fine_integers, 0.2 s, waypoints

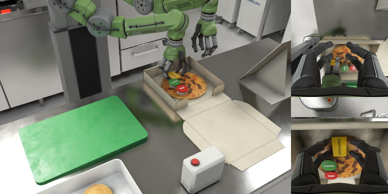R 415 247 28, 0 0 -100, -2 100 0, 53, tips 18 -34 146, 18 35 147, -18 35 146, -18 -35 146. L 439 381 120, 0 0 -100, 100 0 0, 34, tips 18 25 147, 18 -25 147, -18 -26 147, -18 25 147. Base. Camera 1296 -391 780, -67 38 -63, 49 87 0
41524,24736,2850,-329,31371,-5,5310,1848,-3442,14608,1842,3467,14677,-1842,3519,14591,-1842,-3503,14595,43941,38081,12027,22211,22175,0,3352,1847,2455,14687,1842,-2497,14689,-1842,-2553,14670,-1842,2522,14653,0,0,0

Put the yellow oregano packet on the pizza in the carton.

41552,24783,3158,-331,31385,5,4953,1848,-3242,14708,1842,3067,14677,-1842,3419,14691,-1842,-3403,14695,43941,38088,12026,22210,22175,4,3386,1847,2461,14692,1842,-2533,14697,-1842,-2541,14676,-1842,2513,14659,-1,2,-2
